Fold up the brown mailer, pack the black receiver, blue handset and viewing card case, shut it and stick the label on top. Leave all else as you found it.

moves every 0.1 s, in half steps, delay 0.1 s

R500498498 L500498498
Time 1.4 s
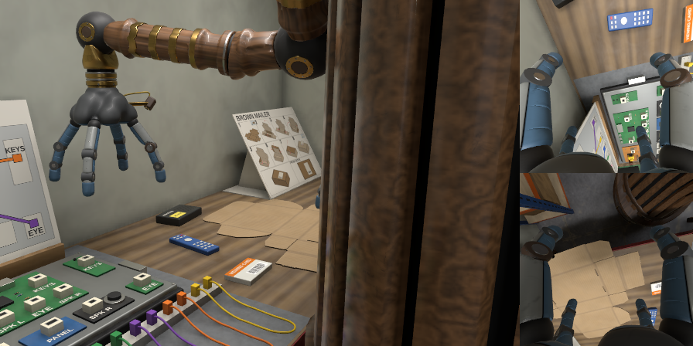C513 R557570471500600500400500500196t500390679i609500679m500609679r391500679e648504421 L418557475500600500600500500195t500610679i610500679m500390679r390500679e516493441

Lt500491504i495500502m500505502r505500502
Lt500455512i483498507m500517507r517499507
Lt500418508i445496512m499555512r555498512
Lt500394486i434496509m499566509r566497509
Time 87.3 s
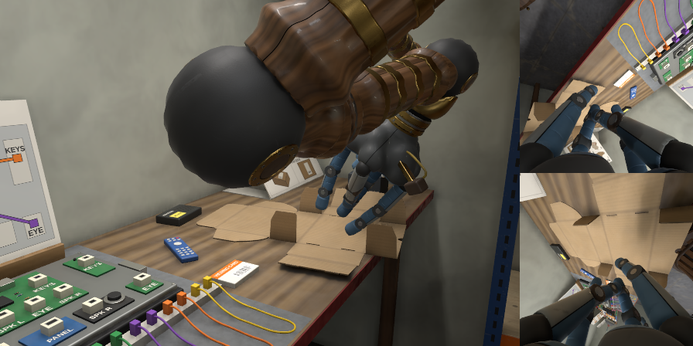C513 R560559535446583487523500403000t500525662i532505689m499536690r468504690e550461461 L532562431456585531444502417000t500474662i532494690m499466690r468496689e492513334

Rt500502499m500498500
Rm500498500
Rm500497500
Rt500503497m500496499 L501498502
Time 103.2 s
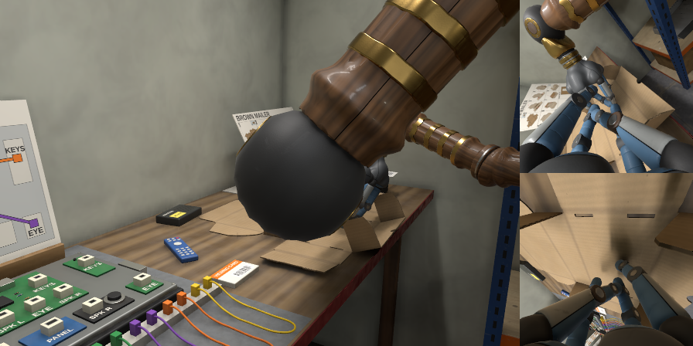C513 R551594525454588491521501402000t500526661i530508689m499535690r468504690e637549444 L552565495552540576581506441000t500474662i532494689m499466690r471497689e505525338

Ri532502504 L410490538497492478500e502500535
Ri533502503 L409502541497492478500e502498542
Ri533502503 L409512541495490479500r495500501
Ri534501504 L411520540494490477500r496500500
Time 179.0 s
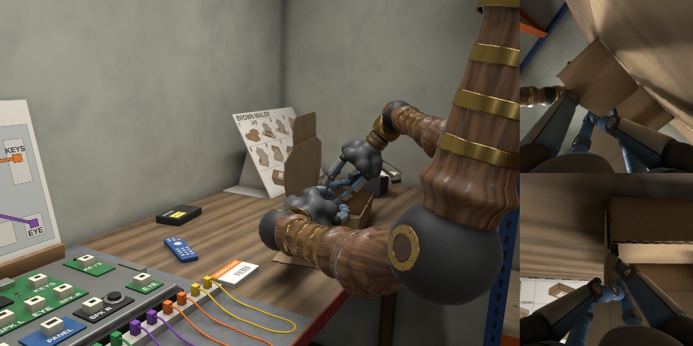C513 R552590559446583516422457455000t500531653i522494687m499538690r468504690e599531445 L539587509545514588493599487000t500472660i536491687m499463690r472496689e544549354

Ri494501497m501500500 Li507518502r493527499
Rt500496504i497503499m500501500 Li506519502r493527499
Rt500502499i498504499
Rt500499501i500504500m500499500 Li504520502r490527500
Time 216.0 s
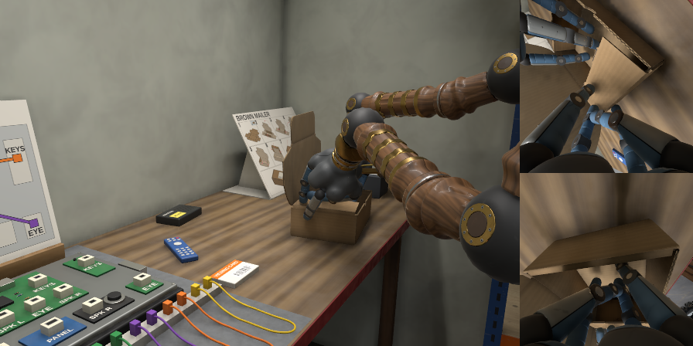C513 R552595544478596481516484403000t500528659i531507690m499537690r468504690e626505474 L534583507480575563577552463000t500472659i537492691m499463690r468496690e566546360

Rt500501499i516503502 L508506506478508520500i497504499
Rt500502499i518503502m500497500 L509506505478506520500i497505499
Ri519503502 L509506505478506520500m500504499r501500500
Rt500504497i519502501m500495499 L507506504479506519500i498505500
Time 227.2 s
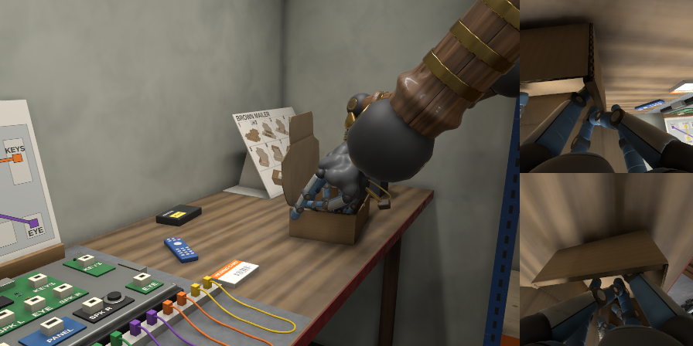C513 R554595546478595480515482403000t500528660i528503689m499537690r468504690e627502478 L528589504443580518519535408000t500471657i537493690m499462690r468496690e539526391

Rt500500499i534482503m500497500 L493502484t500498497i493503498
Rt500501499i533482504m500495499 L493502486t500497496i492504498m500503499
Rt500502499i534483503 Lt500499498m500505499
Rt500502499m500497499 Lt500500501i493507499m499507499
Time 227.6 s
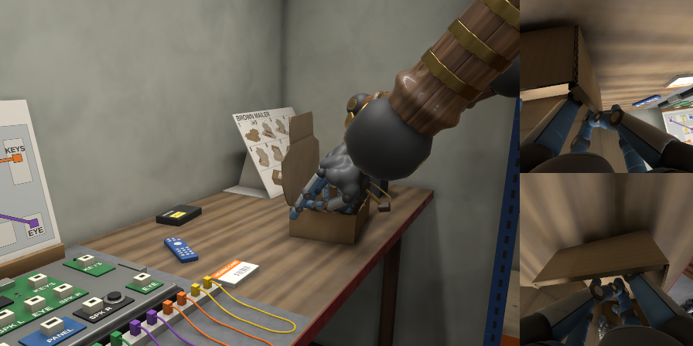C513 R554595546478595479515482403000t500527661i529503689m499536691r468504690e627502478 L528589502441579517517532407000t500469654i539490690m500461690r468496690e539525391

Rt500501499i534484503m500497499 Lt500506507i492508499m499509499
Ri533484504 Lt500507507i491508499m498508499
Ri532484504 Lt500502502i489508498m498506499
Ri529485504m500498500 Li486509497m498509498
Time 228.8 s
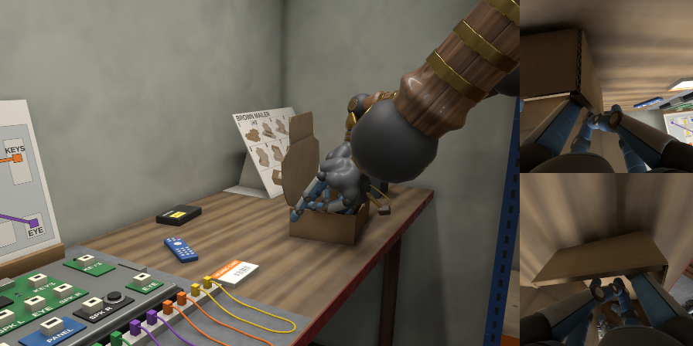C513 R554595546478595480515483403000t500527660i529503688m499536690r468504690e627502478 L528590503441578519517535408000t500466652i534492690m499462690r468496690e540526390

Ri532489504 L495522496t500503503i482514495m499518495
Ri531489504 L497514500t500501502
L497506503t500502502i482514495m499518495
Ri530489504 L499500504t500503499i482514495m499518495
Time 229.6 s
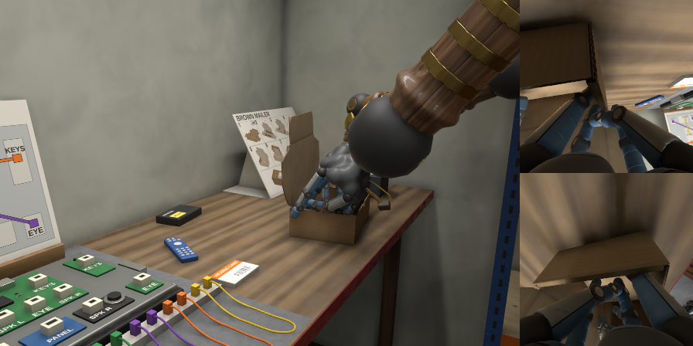C513 R553595547478596481514483402000t500527660i529505688m499536690r468504690e627503477 L529589505442579517518533407000t500471653i528502689m499467688r468496690e540525394

Ri526489505 L503498500518494481500t500505503i486505495m500496501
Ri525489505 L503500500520494483500t500504503i488504495m500502500
Ri527489504 L503500500512498489500t500500502i491502496m500504500
Ri530489504 L503500500504500495500i494500498m500502500
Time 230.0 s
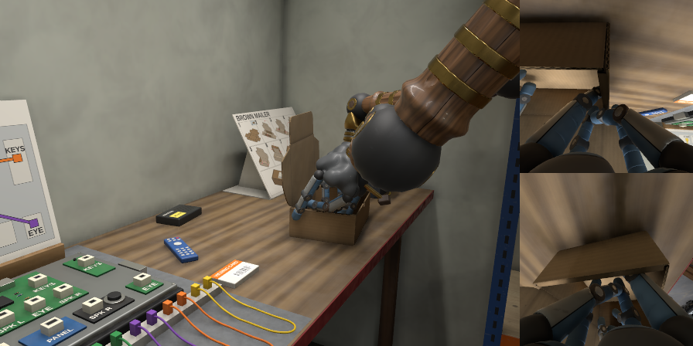C513 R554595547478596480515483403000t500527660i528505689m499535690r468504690e627502478 L530589506451583526527543414000t500475657i520504686m499464689r468496690e540528387

Lt500498500i499499499m500504500
Lt500498500i501498500
R505524491i531489504 L502496501t500498500i504497501
R503504487 L502478504i504497502m500504499
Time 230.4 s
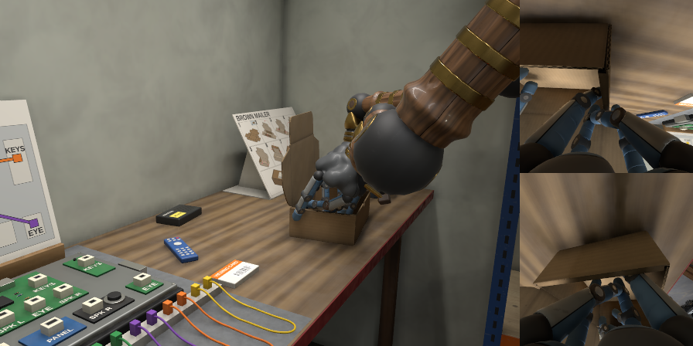C513 R553595547478595480515483403000t500527660i529505689m499535690r468504690e627502478 L530589506452584526528543414000t500473658i520502686m499467689r468496690e541529386

R501478483i532490504e490518468 L503458505i509493503m500501500
R500446487 L504438501i508494502
R499422489i509501500 L503426490i506496501e479482506
R502408501505502504500i486508499 L501436459498494493500i504499501m500501500e482492485
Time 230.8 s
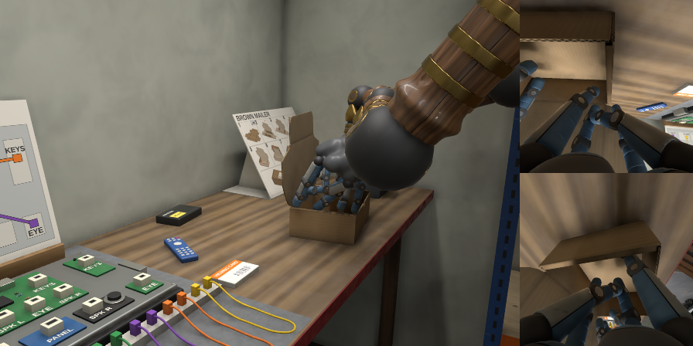C513 R553587545477595480515483403000t500527660i557495693m499535690r468504690e625506471 L530578507452584526528543414000t500472659i529495689m499465690r468496690e539527387

R510414516509508508500i481510498 L495456428496490486500m500501500e491510461
R525440542517518511500i487507498 L493476411494488485500m500501500e502520444
R540468565524526518500i496503499 L493488405493486484500m500501500e509524440
R546486575529530522500i502501500 L494494404494486482500e514526439
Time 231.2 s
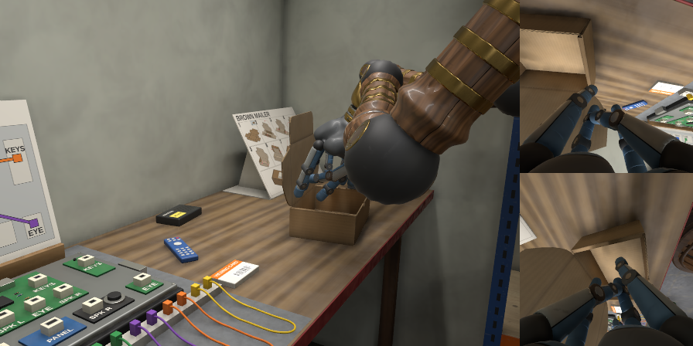C513 R556572552469595493506495400000t500527660i532505690m499535690r468504690e624510464 L529569491459588522538538416000t500472659i532495690m499464690r468496690e537529378

R551496579530532520500i502500500m500498499 L494496404494484482500e519526440
R548496579532532521500i504500501 L493494403493484484500
R548496579532532521500i505500501m500499500 L493494403491486482500
R550498578532532521500m500501500e533534476 L493494403491486482500
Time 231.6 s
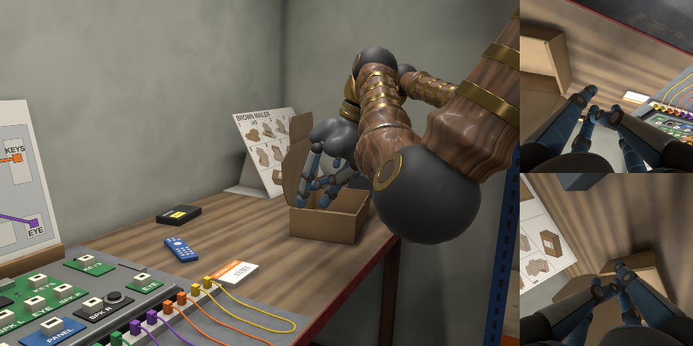C513 R565570570456587523482516403000t500527660i529505689m499535690r468504690e631521457 L527568469469594515551530419000t500472659i532495690m499464690r468496690e542536362

R545496574532530521500t500501499i506500501m500499500e528528476 L493496408493486484500t500498500m500502500
R530496546521520515500i501500500m500499500 L498498443493490489500
Ri499500499 L501500480m500503500
Rt500501499 Lm500505499
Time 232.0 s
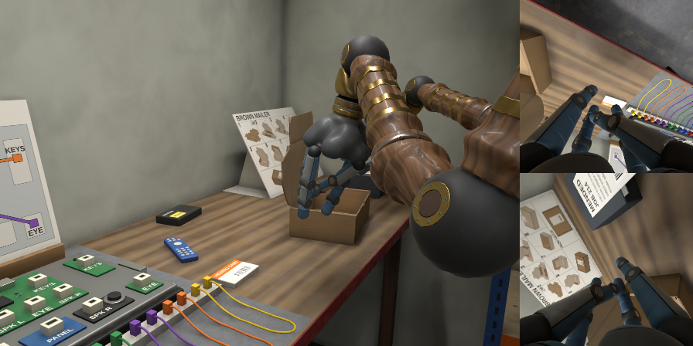C513 R573569583452576544463528411000t500528660i534505690m499537690r468504690e637527453 L526567454477597510559522423000t500471659i532495690m499462691r468496690e549540351

Rt500502499m500497500 Lm500506499
Lm500505499
R504498498t500501499m500495499
Rt500501499m500495499
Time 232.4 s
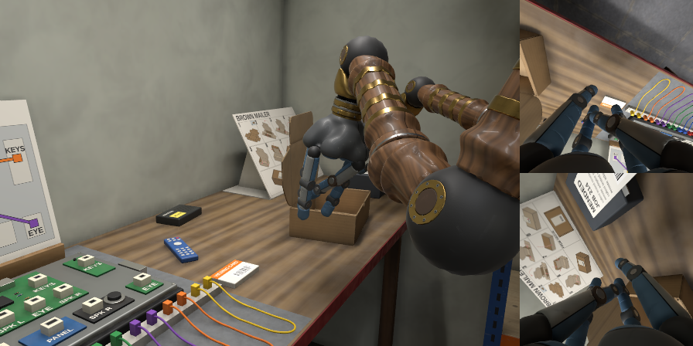C513 R572569583452575545463529412000t500528660i532505689m499538691r468504690e638527453 L526567454477597509560521422000t500471660i532495690m499462691r468496690e548539352

L503500497t500500499
Rt500501499m500496499 L503500497
hold
Rt500500499 Lt500500499
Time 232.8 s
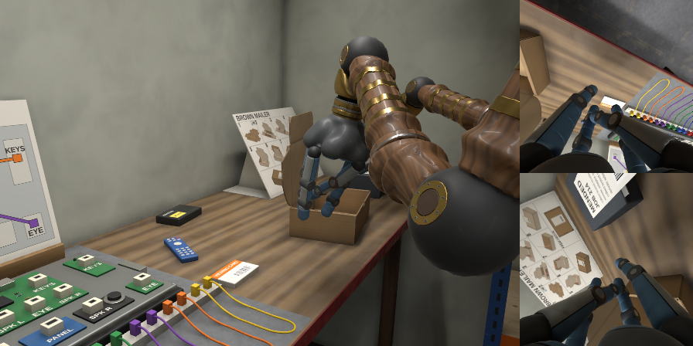C513 R572570583452575545463529412000t500528660i532505689m499536691r468504690e638527452 L526567453477597509560521423000t500472660i532495690m499463691r468496690e548539351

hold
Rt500504496 Lt500506504i504500500m500499499r496500500
Rt500505495 Lt500535522i524502502m501479501r476501502
Lt500574530i551504498m501452498r448503498
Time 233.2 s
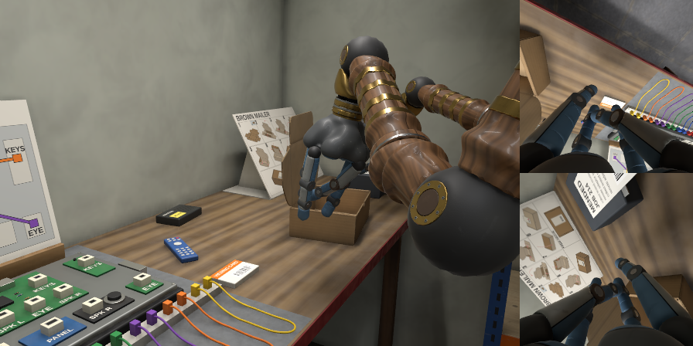C513 R572569583452575545463529412000t500528659i532505689m499536690r468504690e638527452 L526567453477597509560521422000t500477663i534495690m499463690r466496690e548540351

Rm500497499 Lt500603519i558505494m501439492r441503493
Lt500599496i554503487m501447487r447503487
Rm500498499 Lr467501489
Rt500503497m500499500 Lm500485494
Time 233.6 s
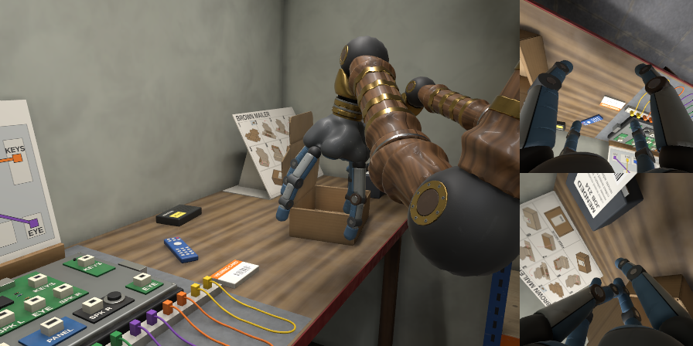C513 R572570583452575545463529412000t500529659i532505689m499536690r468504690e638527452 L526567453477597509560521422178t500596685i599500683m500399683r401500683e548540351

Rt500502498 Lt500506497m500495498
Rt500502497m500495499
R504498498m500499500 Lr499500500
Rt500502498m500499500
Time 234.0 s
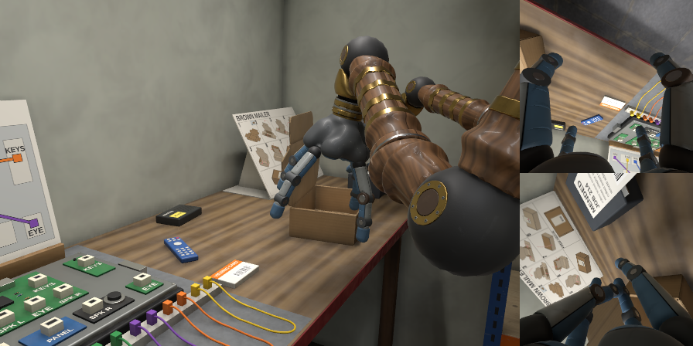C513 R572570583452575545463529412000t500529658i532505689m499536690r468504690e638527452 L526567453477597509560521422195t500610679i609500679m500390679r391500679e548540351

R507498498t500501500 B501501500
Rt500500501 B502502500
R507500498t500500499m500497499 B503503500
R508500496t500500499 B504503500
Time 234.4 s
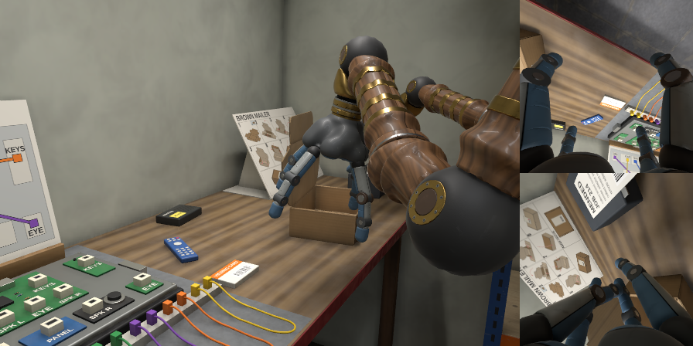C513 R573569583452575545463529412000t500528659i532505689m499538691r468504690e638528452 L526567454477597509560521422195t500610679i610500678m500390679r390500679e548540352

R512498495 B504503499
R514498496t500501500 B505504499
R517498496m500495499 B505505500
R515498494m500496500 B506505500
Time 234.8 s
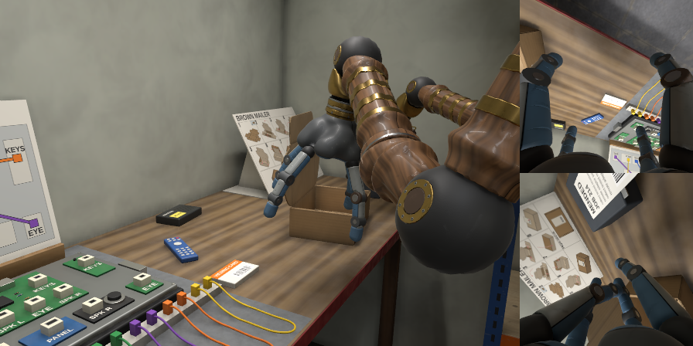C513 R573569583452575545463529412000t500528659i532505689m499536690r468504690e637529452 L523567455477597509560521422195t500610679i610500678m500390679r390500679e545540352

R515500492500498500500t500501499m500500501 B506506499
R518500494t500501499m500498500 B507506499
R521498494t500501499m500496499 B507507499
R521498494m500494498 B508507499
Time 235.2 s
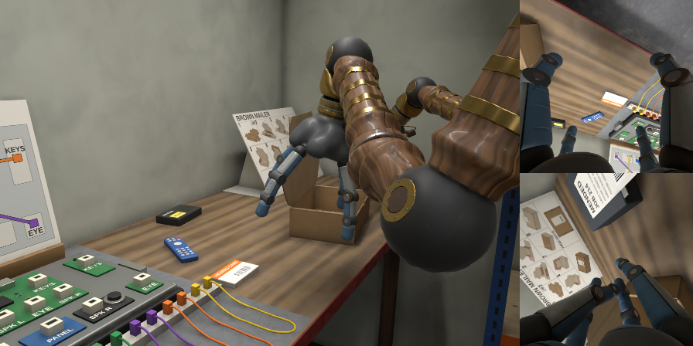C513 R573569583452575545463529412000t500528660i532505689m499538691r468504690e635531452 L519567456478597509559521422195t500610679i610500678m500390679r390500679e542540353

R520498491 B509507499
R522498492t500500499m500497499 B509508500
R525500492m500499500 B509509500
R525498492t500501499 B510509499
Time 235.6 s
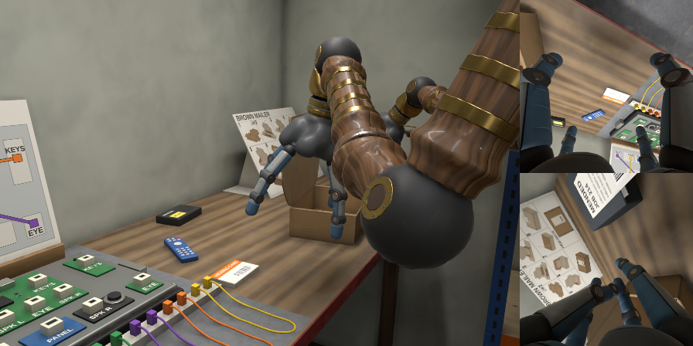C513 R573570583452575545463529412000t500528659i532505689m499535690r468504690e634533452 L515567457478597509559521422195t500610679i610500678m500390679r390500679e537539355

R523498491e504504495 B511509499
R526500490 B511509499
R526500490t500501500 B511510499
R530500491m500497500 B511510499
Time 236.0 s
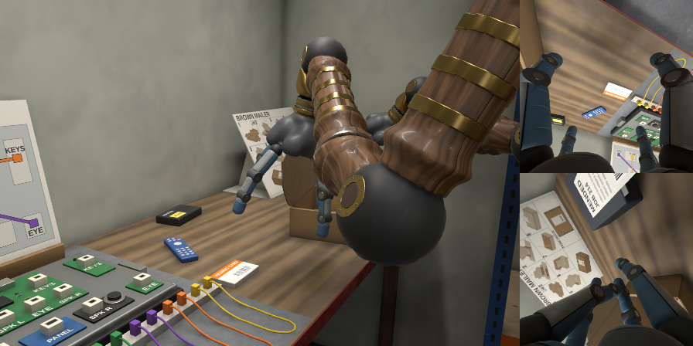C513 R573570583452575545463529412000t500528659i532505689m499537690r468504690e630535451 L509567459478597509559521422195t500610679i610500678m500390679r390500679e531540357

R529498490500498500500 B512510499
R530498488m500495499 B512511499
R530498491m500496499 B512511499
R529500490 B512511499
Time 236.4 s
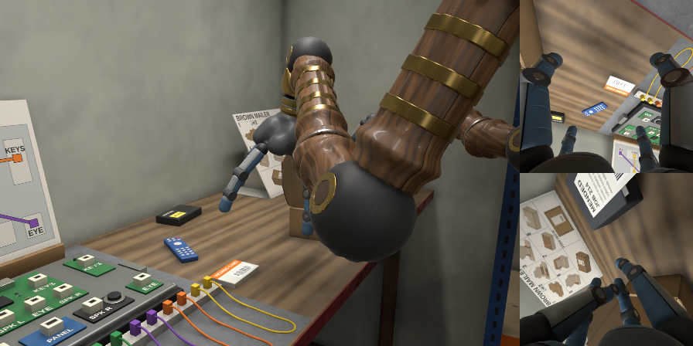C513 R572569583452575545463529412000t500528660i532505689m499537691r468504690e628538451 L502567461478597509559521422195t500610679i610500678m500390679r390500679e524540359

R532498490m500496499 B512511499
R532500490 B513511498
R532500490t500500499e509506495 B513511498
R529500490e507504495 B513511499
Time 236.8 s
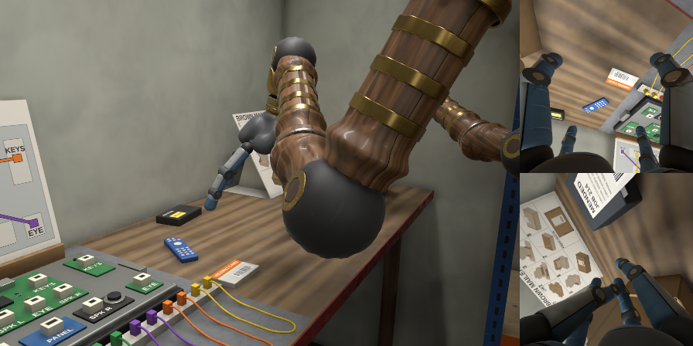C513 R573569583452575545463529412000t500528660i532505689m499536690r468504690e626540451 L496567464478597509558521422195t500610679i610500678m500390679r390500679e517540361

R529498490500498500500t500498501m500497499 B512511499
R530498488t500502498 B512511499
R531498487 B513511499
R530498488m500499500 B513511499
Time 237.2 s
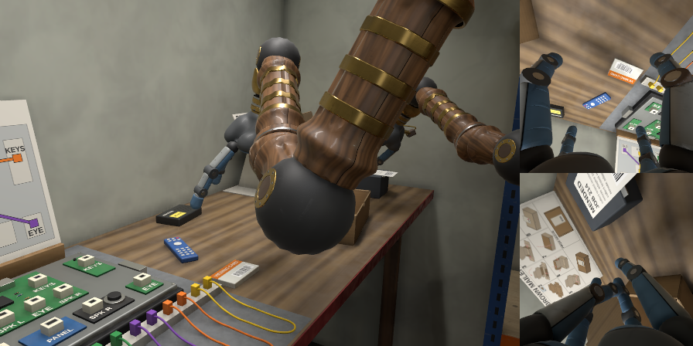C513 R573569583452575545463529412000t500528659i532505689m499535690r468504690e623542451 L489567466478597509558521421195t500610679i610500678m500390679r390500679e510540364

R530502491 B512511499
R529498490t500496504m500499500 B512511499
R529498490t500502499 B512511499
R529498490t500497503 B512510499
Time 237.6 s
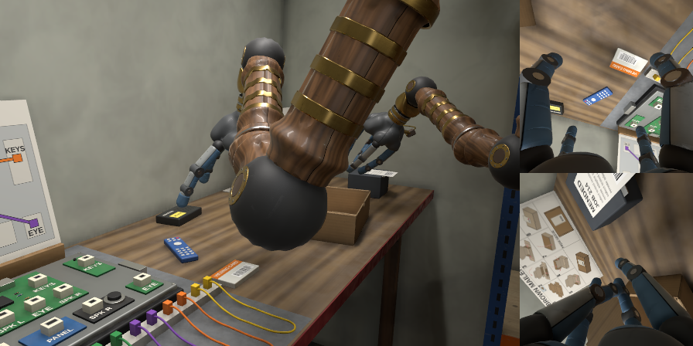C513 R572569583452576545463529412000t500527661i532505689m499537690r468504690e621544452 L482567469478597509558521421195t500610679i610500678m500390679r390500679e502540366

R529500490t500498501m500498500 B512510499
R527500491500498500500t500501499m500497500 B511510499
R526498493t500502499m500496499 B510510499
R526498490t500503498 B510509499
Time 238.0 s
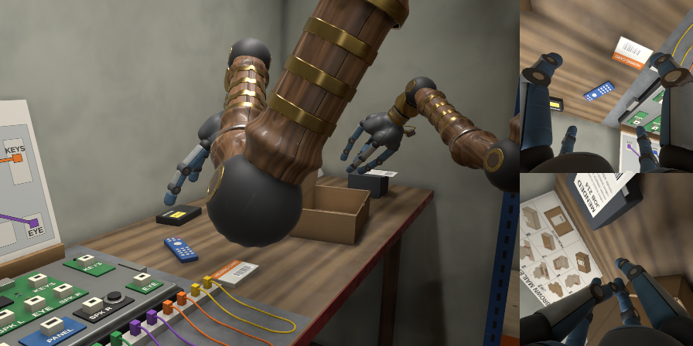C513 R572569583452576545464530412000t500526661i532505689m499536691r468504690e619546452 L475567471478597509558521421195t500610679i610500678m500390679r390500679e496540368

R526500490t500501499m500496499 B510509499
R525500491t500502498 B510509499
R522498492t500501499e502502497 B510508499
R521498493 B509507499
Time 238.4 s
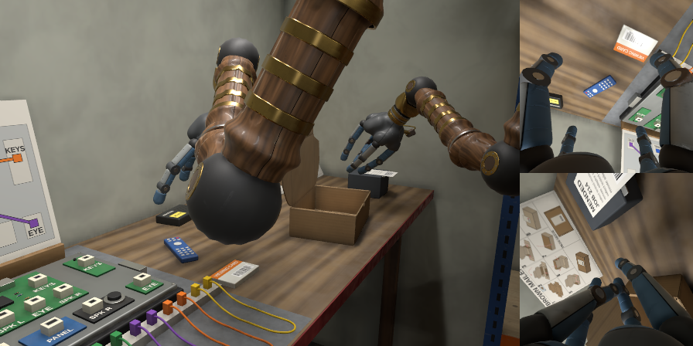C513 R572569583453576545463530412000t500527661i532505689m499536690r468504690e617547452 L470567473478597509557521421195t500610679i610500678m500390679r390500679e490540370

R519500492 B508507499
R522500492 B507507499
R518498494 B507507500
R515498494 B507506500
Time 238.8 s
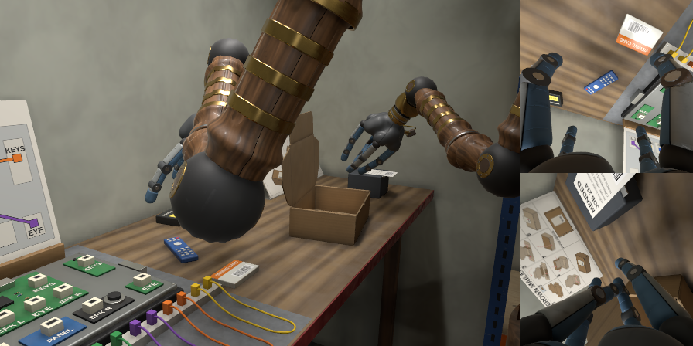C513 R573570583453576545463530412000t500527661i532505689m499536690r468504690e615548452 L466567475478597509557521421195t500610679i610500678m500390679r390500679e485540372

R513498493m500497499 B506505499
R514500495 B505505499
R514500495499498502500 B505504500
R511498493m500499500 B504503500
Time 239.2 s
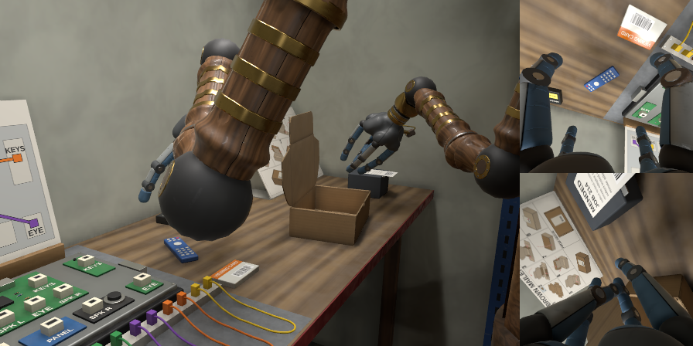C513 R572570583452576545463529412000t500527661i532505689m499535690r468504690e614548452 L462567476478597509557521421195t500610679i610500678m500390679r390500679e481540373

R508498496500500500500 B503503500
R508498496 B503503500
R505498497 B503502499
R504498498
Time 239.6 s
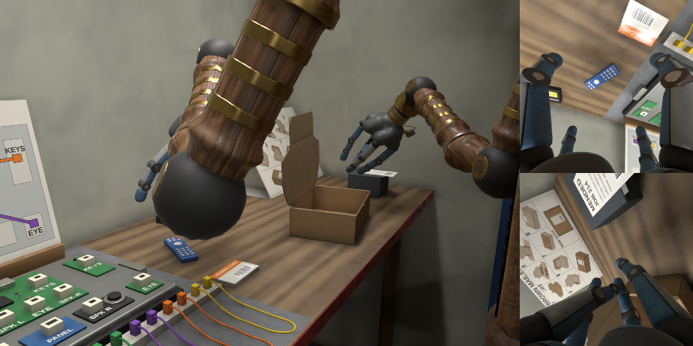C513 R572569583452576545463529412000t500527661i532505689m499536690r468504690e613549452 L461567476478597509557521421195t500610679i610500678m500390679r390500679e479540374

Rm500496499
R504498498
hold
Rm500498500
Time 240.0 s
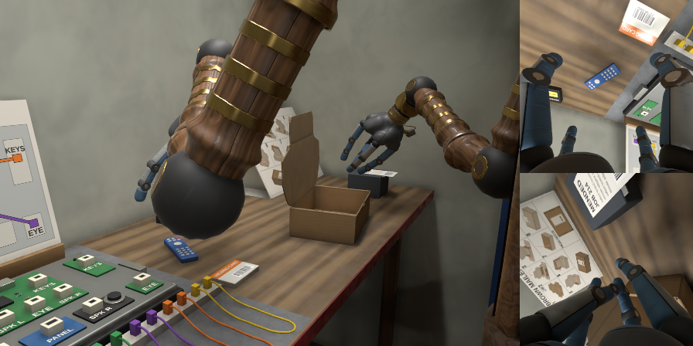C513 R572569583452576545463529412000t500527661i532505689m499535690r468504690e613549453 L461567477478597509557521420195t500610679i610500678m500390679r390500679e479540374

hold
Rm500497500
Rm500496499
hold
Rt500501499m500497499
Rm500497499
hold
Rm500498500 L501500506500496500500t500498501i497500501m500502501r502500501
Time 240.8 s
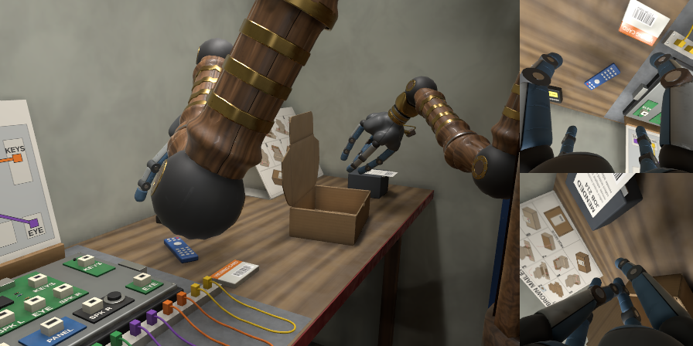C513 R572569583452576545463529412000t500527661i532505689m499536690r468504690e613549453 L461567477478597509557521420195t500610679i610500678m500390679r390500679e479540374

L497504523501486498500t500491503i486500504m500513504r514500504
L493508538501478496500t500496500i496500500m500504500r504500500
Rm500496499 L492510542502474494500t500498499r501500499
L491510544504474495500t500500498i501500498m500498497r499500498
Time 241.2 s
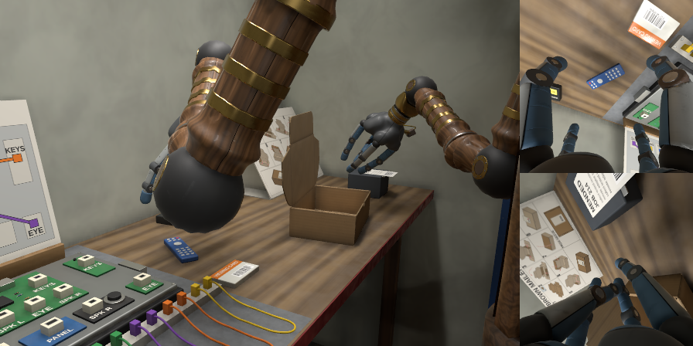C513 R573569583452576545463529412000t500527661i532505689m499537691r468504690e613549453 L460568482479597507565519427185t500603681i601500681m500398681r399500681e478539380

L492510542502476497500t500498499m500502499
Rt500500499 L492508542502476497500t500493502i488500503m500511503r511500503
L492508542504476495500t500499500i499500500m500501500r500500499
Rt500505495 L491510541504476495500t500497499i497500499m500502499r502500499
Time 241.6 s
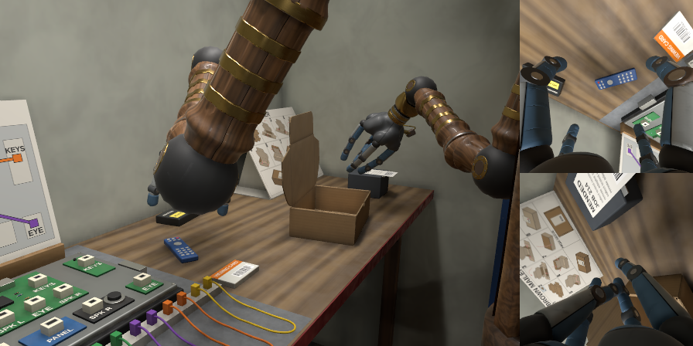C513 R572569583452576545463529412000t500527661i532505689m499535690r468504690e614549453 L458571492481598504579517441182t500601679i600500680m500400680r400500680e476536391

Rt500504497 L491508541504474495500r500500498e484480541
L492508542504474495500t500497500i497500499m500502499r503500499
Rt500502498 L491508541502476497500t500496500i497500500m500504500r504500500
Rt500499501m500497499 L492510542502476497500t500496500i495500500m500505500r505500500
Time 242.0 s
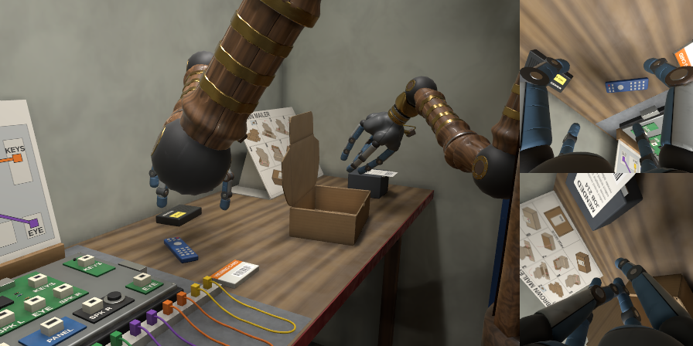C513 R572569583452576545463529412000t500528660i532505689m499536690r468504690e614549452 L456573501485599501590514459176t500598679i596500679m500402679r403500679e473532400

Rt500498501m500498499 L492510542504476495500t500497500m500505500r505500500
Rt500498501 L491508541504476495500t500498500i495500500m500504500r505500500
Rt500499500 L491508541504476495500t500498500m500504500r504500500
Rt500502499m500501501 L491508541504476495500t500497500i495500500m500505500r505500500
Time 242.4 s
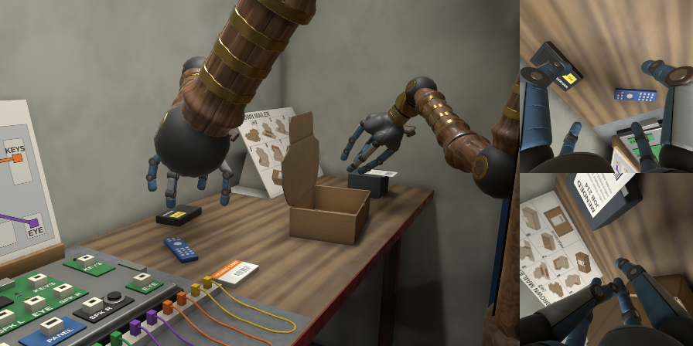C513 R572569583452576545463529412000t500526661i532505689m499535690r468504690e614549452 L454576511489599500597511477166t500593679i591500679m500408679r409500679e472528410

Rt500503498 L491510541502476497500t500496500m500505500r504500500
Rm500498500 L492508542502476497500t500496500i495500500m500505500r505500500
Rt500501499m500495499 L494508541504474495500t500496500m500504500r504500500
L491508541505474496500t500497500i495500500m500505500r505500500
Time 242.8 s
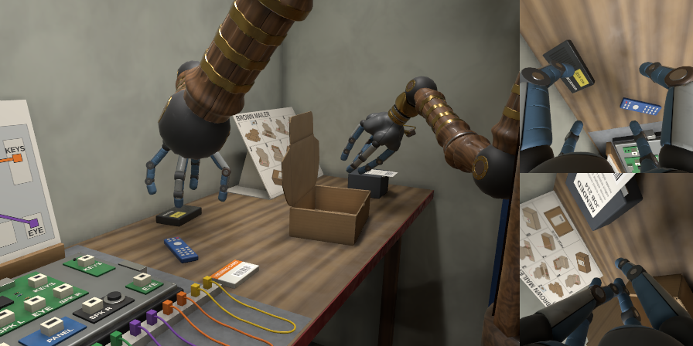C513 R572569583452576545463529412000t500527660i532505689m499537691r468504690e614549452 L452579521492600498600507497155t500589679i586500679m500414679r414500679e472523420

L491510541502476497500t500496500m500504500r504500500e495470542
Rm500496499 L491508541502476497500t500496500i495500500m500505500r505500500e496466545
L491508541504476495500t500496500m500504500r504500500
L491508541504476495500t500496500i495500500m500505500r505500500
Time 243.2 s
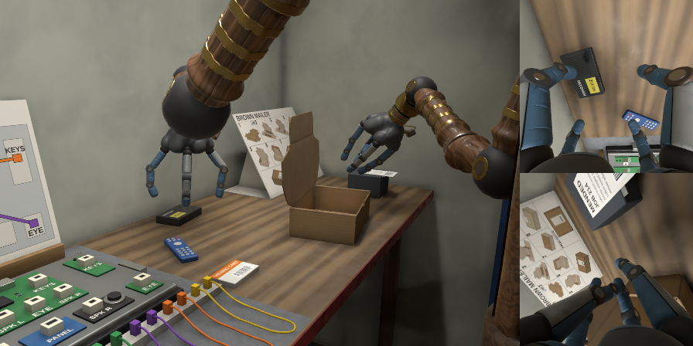C513 R573569583452576545463529412000t500527661i532505689m499536690r468504690e614549452 L450581531496600498599504517145t500584679i581500679m500419679r419500679e472517429

L491508541504476495500t500496500m500504500
L493506532504478498500t500496500
L496502515503488500500t500496500
Lt500500501i498500500m500502500r502500500
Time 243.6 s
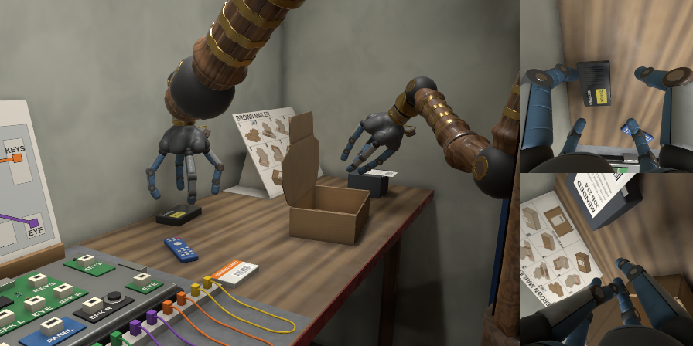C513 R573569583452576545463529412000t500527661i532505689m499535690r468504690e614549452 L448583540500600499594500535136t500579679i576500679m500424679r424500679e473510439

Lt500491500i484500499m500516499r516500499
Lt500499500i499500500m500501500r501500500
Lt500500499m500496500r496500500
Rm500498499 Lt500503500
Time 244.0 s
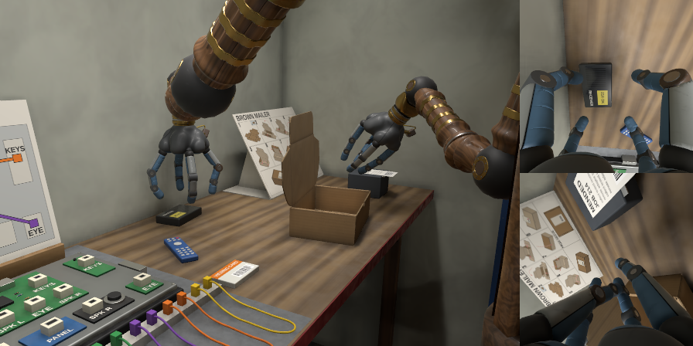C513 R573569583452576545463529412000t500527661i532505689m499535690r468504690e614549452 L448583541500600500593500536121t500573679i568500678m500432678r432500678e473510439

hold
Rm500499500
Rm500499500
hold
Rm500498500
L498500499
Rt500501499m500497500 L487524507
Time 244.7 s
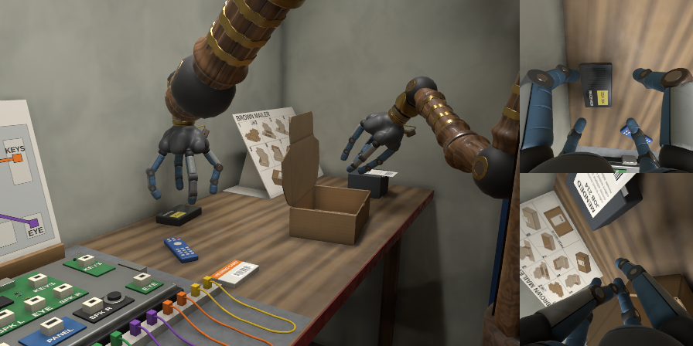C513 R573569583452576545463529412000t500527660i532505689m499536690r468504690e614549452 L448583541500600500593500536131t500576679i575500679m500425679r425500678e473510439

Rm500495499 L473554515
L476556512500502500500
Rm500496499 L486542505
Rt500501499 L496534499
